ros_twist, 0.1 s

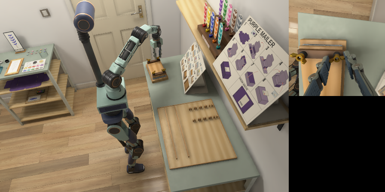R 427 466 116, -1 0 -100, 93 37 -1, 36. Base. Camera 211 -1180 1399, 1 68 -73, 98 -15 -12

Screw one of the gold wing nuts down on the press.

twist: {linear: {x: 0.000, y: 0.000, z: 0.000}, angular: {x: 0.02, y: -0.07, z: -2.13}}
gripper: {position: 0.027}
cmd_vel: {linear: {x: 0.000, y: 0.000}, angular: {z: 0.00}}
